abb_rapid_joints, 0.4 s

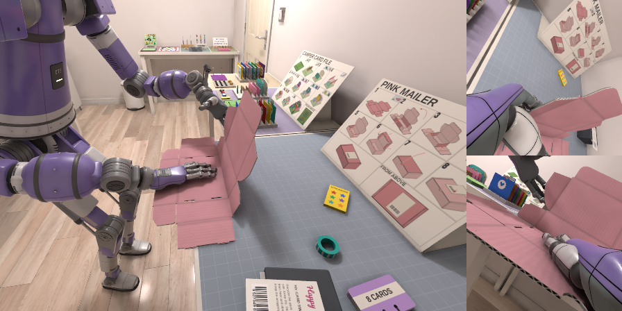R joints 7 24 -17 102 32 -17 -11, 422 -127 724, 37 24 -90, 85 32 43, 31, tips 56 104 74, 28 145 93, 4 156 99, -19 147 92. L joints 35 20 -19 99 68 -51 69, 510 6 917, -1 -100 -6, -82 -3 58, 96, tips 15 12 123, 21 -102 125, 4 -106 125, -13 -108 121. Torso joints 455. Base. Camera 566 -644 1214, 0 83 -56, 100 2 3
T_ROB_R: MoveAbsJ [7.4,23.8,-17.2,101.7,31.9,-17.0,-10.6], vmax, fine, tool0;
T_ROB_R: g_MoveTo 31.4;
T_ROB_R: Set_thumb [55.6,103.8,74.1];
T_ROB_R: Set_index [27.7,144.7,92.7];
T_ROB_R: Set_middle [3.9,155.6,98.8];
T_ROB_R: Set_ring [-18.9,147.3,92.2];
T_ROB_L: MoveAbsJ [35.4,20.0,-18.7,98.7,68.5,-51.4,68.9], vmax, fine, tool0;
T_ROB_L: g_MoveTo 96.0;
T_ROB_L: Set_thumb [15.2,12.1,123.0];
T_ROB_L: Set_index [20.8,-102.0,125.4];
T_ROB_L: Set_middle [3.9,-105.7,125.2];
T_ROB_L: Set_ring [-13.0,-107.5,121.5];
Set_torso [454.5];
Set_base [0.0,0.0,0.0];

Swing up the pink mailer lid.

T_ROB_R: MoveAbsJ [7.8,23.7,-17.1,101.6,31.8,-18.8,-10.4], vmax, fine, tool0;
T_ROB_R: g_MoveTo 28.8;
T_ROB_R: Set_thumb [55.6,103.8,74.0];
T_ROB_R: Set_index [26.5,143.9,96.7];
T_ROB_R: Set_middle [5.0,150.2,104.7];
T_ROB_R: Set_ring [-18.1,144.1,97.8];
T_ROB_L: MoveAbsJ [25.1,20.5,-20.2,106.9,65.2,-40.3,54.9], vmax, fine, tool0;
T_ROB_L: Set_index [21.0,-105.1,124.1];
T_ROB_L: Set_middle [3.9,-104.5,125.0];
T_ROB_L: Set_ring [-12.9,-102.7,122.5];
Set_base [-0.1,-0.2,0.0];
